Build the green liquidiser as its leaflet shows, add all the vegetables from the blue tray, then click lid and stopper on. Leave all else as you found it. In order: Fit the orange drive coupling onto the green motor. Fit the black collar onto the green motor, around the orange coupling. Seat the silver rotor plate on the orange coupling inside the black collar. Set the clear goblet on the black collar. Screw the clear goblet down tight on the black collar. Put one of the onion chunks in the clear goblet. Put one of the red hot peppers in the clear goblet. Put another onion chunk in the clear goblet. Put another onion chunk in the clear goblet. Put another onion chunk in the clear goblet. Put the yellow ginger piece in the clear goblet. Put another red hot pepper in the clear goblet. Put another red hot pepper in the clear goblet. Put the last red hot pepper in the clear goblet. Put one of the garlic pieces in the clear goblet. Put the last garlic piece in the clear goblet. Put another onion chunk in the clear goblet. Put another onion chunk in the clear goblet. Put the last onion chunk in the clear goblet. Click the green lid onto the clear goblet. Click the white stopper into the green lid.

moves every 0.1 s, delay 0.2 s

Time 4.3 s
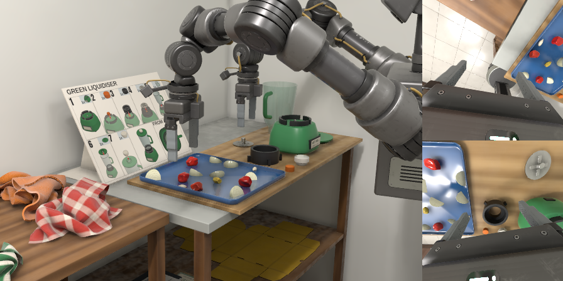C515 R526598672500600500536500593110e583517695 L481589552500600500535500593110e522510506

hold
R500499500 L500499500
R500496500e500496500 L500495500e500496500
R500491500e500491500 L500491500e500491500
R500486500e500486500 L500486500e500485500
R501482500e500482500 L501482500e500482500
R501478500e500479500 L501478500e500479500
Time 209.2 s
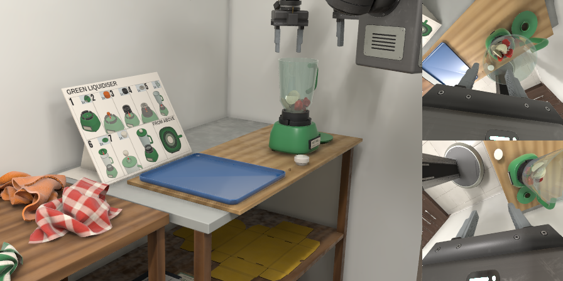C515 R604538669504600504433500574066e650442693 L557544693500600500600500509059e535458637

R502519556500499500500e510516514 L477533466499510501500
R499520556e506518513 L495544466499510500500e471526489
R495522554500499501500e500521512 L508550468500509500500e478531495
R491523554500499501500e495522510 L512550471500509500505
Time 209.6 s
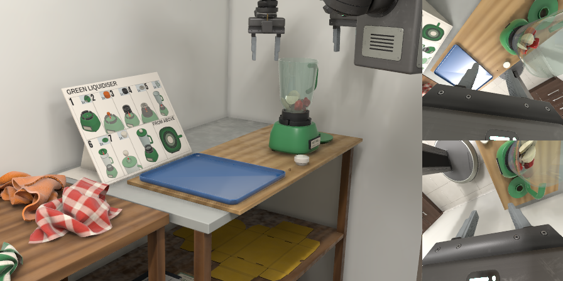C515 R606545691505600505431500572066e658447699 L539552680500600500600500495059e518460626

R488524553499499501500e490524508 L516551473500509500500
R487523552499499501500e487530509 L519552476500508500500
R487525552499499502500e485535509 L524553479500508500500
R487527549499500502500e483539507 L528551484500509500500
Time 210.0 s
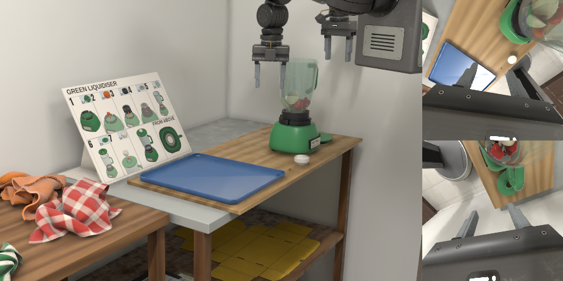C515 R604554713504600503430501571066e656457704 L544572668500600500598500482064e511472626

R488537541498500503500e482545506 L532550488500509500500
R489546528497500504500 L533549491500508500500
R491553513497500505500 L534548493500508500500
R492557501497500505500 L533546494500508499500
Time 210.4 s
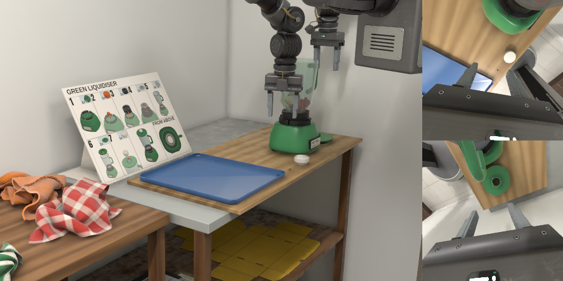C515 R599566733502600500429502571066e650472707 L555594661500600500596500471064e515488632

R494558494496500505500 L527536495500506500500
R494559492496500506500 L520525496500505500500
R494557493496501506500 L510513499
R495554493497501505500
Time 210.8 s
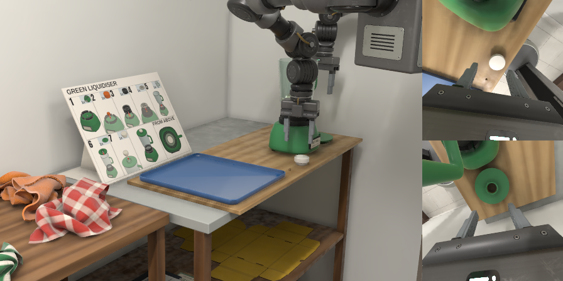C515 R597588735496600494429502571066e647491708 L567612659500600499592500461064e524504638

R495543494497500504500 L500500500
R496530495498500503500
R498515498
R500505499500500501500
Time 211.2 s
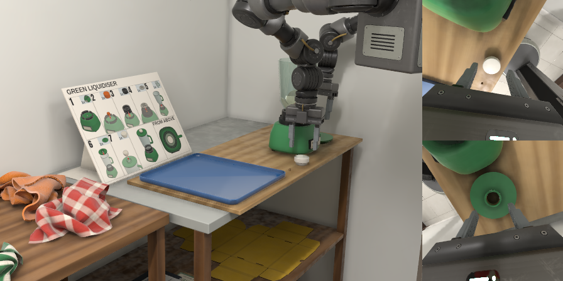C515 R595610733490599489429501571066e645508707 L570615658500600499591500459064e527507639

hold
hold
hold
R496509498
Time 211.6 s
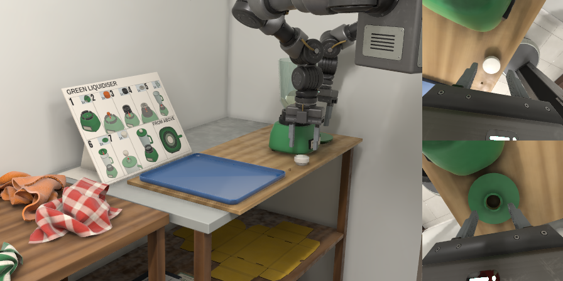C515 R595614732488599488429500571066e645512706 L570615658500600500591500459064e527507639

R493519496
R494525495
R496522497
R498514498
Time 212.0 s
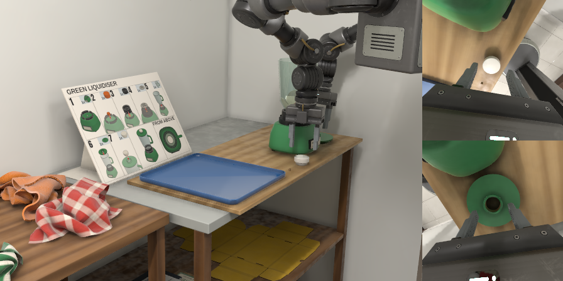C515 R593617732488598488429500571066e643515704 L570615658500600500591500459064e527507639

hold
hold
R500500500500500501467
hold
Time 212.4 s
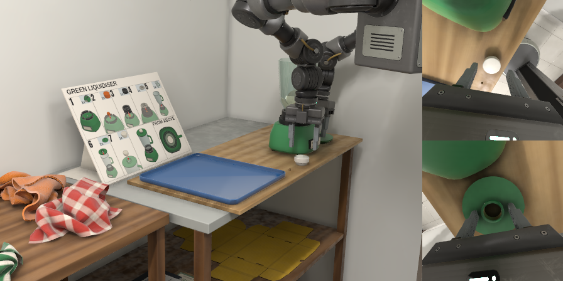C515 R592623731488598488429500571066e640521701 L570615658500600500591500459064e527507639

R500500500500500500500
hold
hold
hold
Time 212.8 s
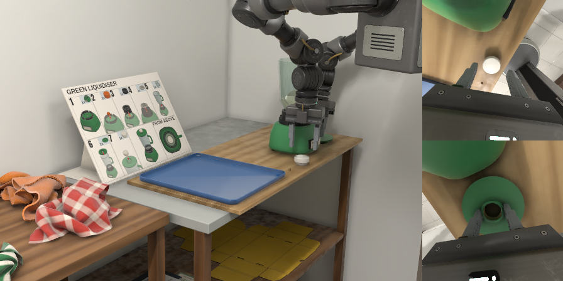C515 R592623731487598488429500571047e640521701 L570615658500600500591500459064e527507639

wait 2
R500488503
R500475507501500500500
R495460515503500500500
R491454519504499499500
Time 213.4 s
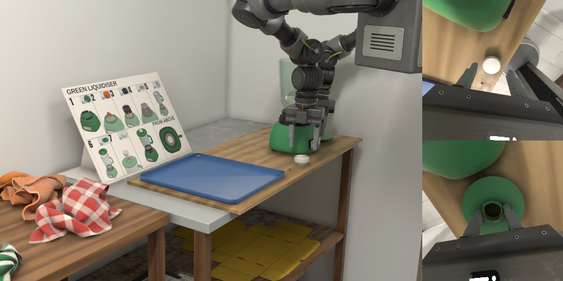C515 R592621732487598488430500571046e640520701 L570615658500600500591500459064e527507639

R487448523504498499500
R487448521504498499500
R487446518504499500500
R489445512503498500500
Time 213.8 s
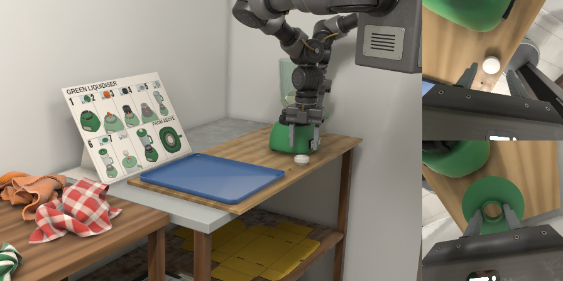C515 R589602740488599493428497570046e639508703 L570615658500600500591500459064e527507639

R492443505502498500500
R493443499501498499500
R493443495500498499500
R492443493500497500500
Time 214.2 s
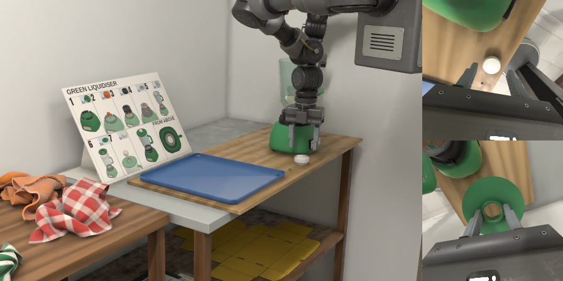C515 R584579744489599497427494568046e636494703 L570615658500600499591500459064e527507639

R492443493500497500500
R493443493
R492445489499499500500
R489449482499499500500
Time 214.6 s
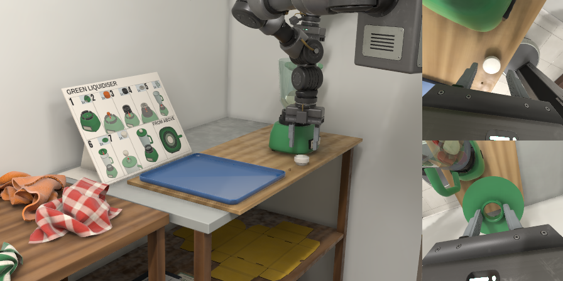C515 R581556742489599497424494565046e636478701 L570615658500600499591500459064e527507639

R483465467498500500500
R479483455497502500500
R478498449496503500500
R478506448495504500500e501498499
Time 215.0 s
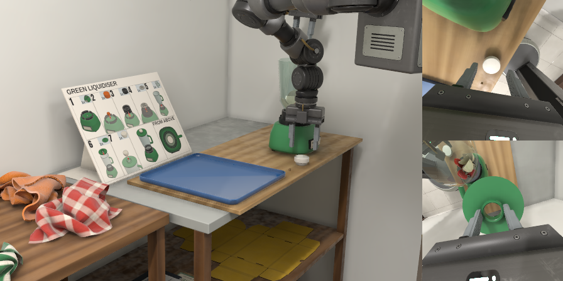C515 R576539732489599495424495565046e633466696 L570615658500600500591500459064e527507639

R478510449495504501500
R479509451496504501500
R483506460497503500500
R488505471498502500500
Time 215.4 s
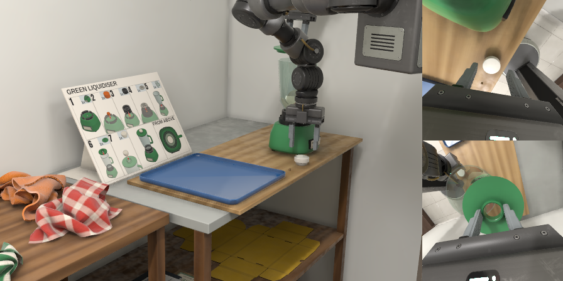C515 R567541711488599490428498569046e633464695 L570615658500600499591500459064e527507639

R494502485
hold
R501499500499500500500
hold
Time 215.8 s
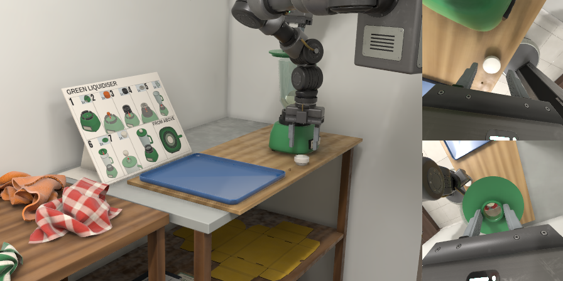C515 R562543701488599489430499571046e631466694 L570615658500600500591500459064e527507639

R500500500
hold
R503500498
R511501495
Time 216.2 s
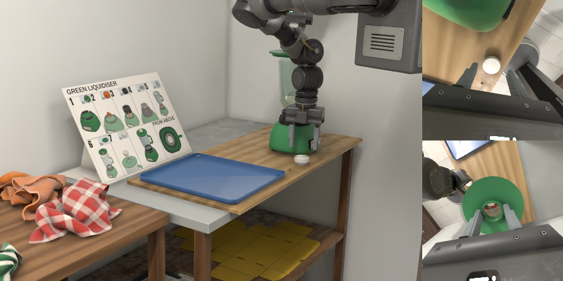C515 R562543701488598488430500571046e631466694 L570615658500600500591500459064e527507639

R516503494
R518503493
R513504495
R507508497
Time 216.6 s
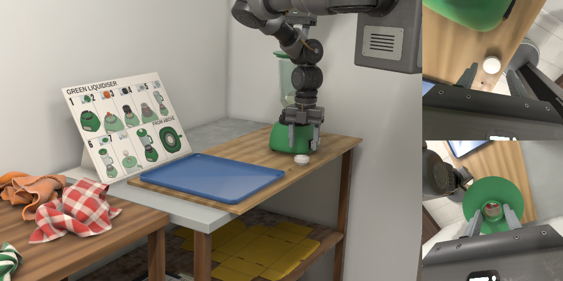C515 R566544700488599488430500571046e635466697 L570615658500600500591500459064e526507639

R501510498
R499510499
R499508500
R500508500
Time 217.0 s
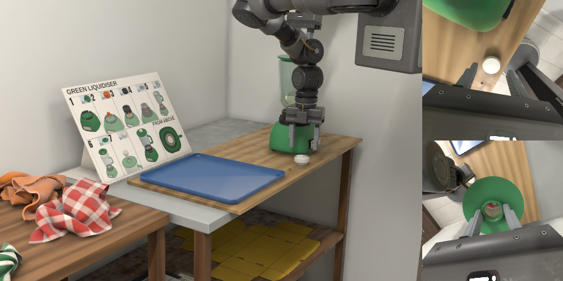C515 R569547698488598488430500571046e638468700 L570615658500600500591500459064e527507639

R500510500
R500514500
R500514500
R500514500
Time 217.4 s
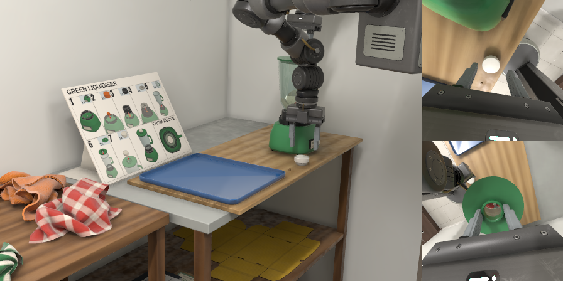C515 R569548698487598488430500571046e638469700 L570615658500600500591500459064e527507639

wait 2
R500507500
R500500500
R500499500
hold
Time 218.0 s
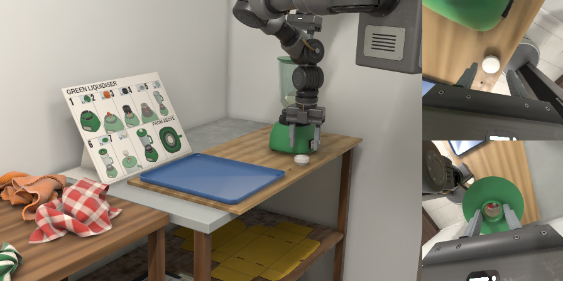C515 R569548698487598488430499571046e639470701 L570615658500600500591500459064e527507639

hold
R501499499
hold
hold
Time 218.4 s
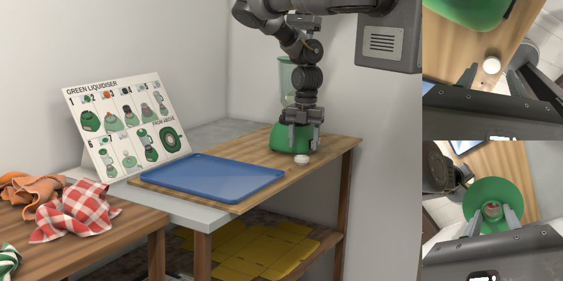C515 R569548699487598488430499571046e639469700 L570615658500600500591500459064e526507639

R500499500500500499515 L498510498
R501500499 L497519495e495522493
L497524495
R500499500 L498521498
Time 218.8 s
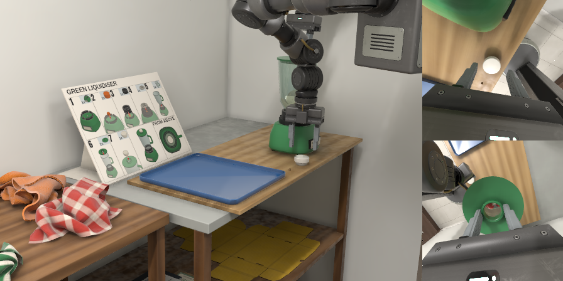C515 R569548699487598488430500571047e638469700 L570616658500600500591500459064e526508639

R502489503e502488497 L499513500501500500500
R506479508e505479496 L501505500501500500467
R517476520502500499500e512476498 L501500500
R528481532503500497500e516476499
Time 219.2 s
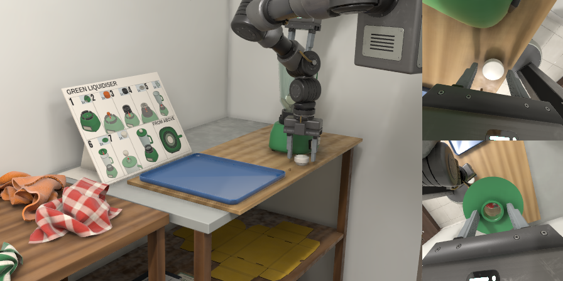C515 R569547699488599488430500571061e638468700 L569624657500600500591500459064e526516637

R535487541504500496500e518480501
R536489545504500496500e518485503
R536491544504500496500e517490504
R536491544504500496500e513490502
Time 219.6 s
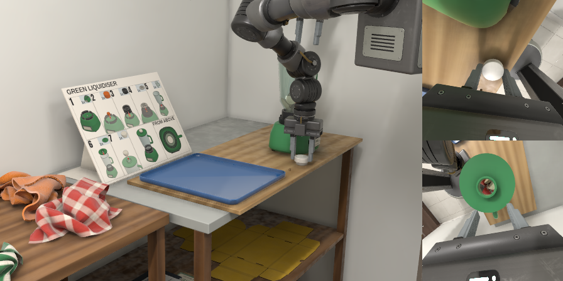C515 R579539710491599491430500571061e644458699 L569624657500600500591500459044e526516637

R535491542504500496500e510492501
R532491539504500496500
R526493531503500497500
R518495523503500497500
